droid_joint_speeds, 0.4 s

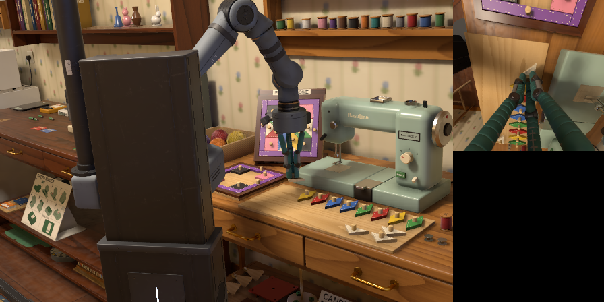R joints -20 70 39 111 -9 34 13, 434 -221 832, 0 0 -100, 95 31 0, 10. Torso joints 736. Base. Camera -1140 -462 1376, 93 26 -28, 25 -97 -8

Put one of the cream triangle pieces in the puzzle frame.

[-0.22, -0.38, 0.11, -0.28, -0.06, 0.18, 0.57, 0.99, 0.000, 0.000, 0.000, 0.000]
